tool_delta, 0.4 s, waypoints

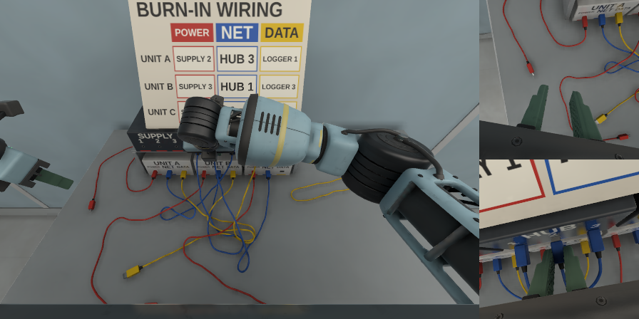R -69 400 392, 0 86 51, 100 0 1, 14. L -383 343 250, 10 95 30, 94 1 -34, 30. Base. Head 0 48. Camera 546, 0 74 67, 100 0 0

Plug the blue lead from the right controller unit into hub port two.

R514500508500501500486 L501500501500500500500 B500500500
